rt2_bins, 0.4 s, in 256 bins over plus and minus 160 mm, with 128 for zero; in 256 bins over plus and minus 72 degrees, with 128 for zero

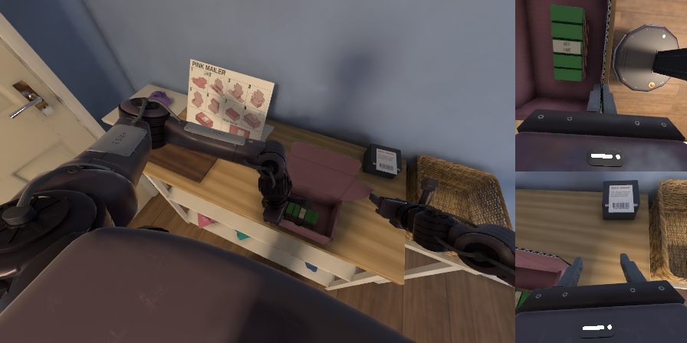R 533 -217 152, 69 15 -71, 21 -98 0, 65. L 373 65 63, 0 -17 -98, -100 0 0, 3. Base. Camera 122 29 699, 51 24 -82, 42 -91 0

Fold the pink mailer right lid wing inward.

0 128 128 128 128 128 128 103 127 128 128 128 128 128 255 128 128 128
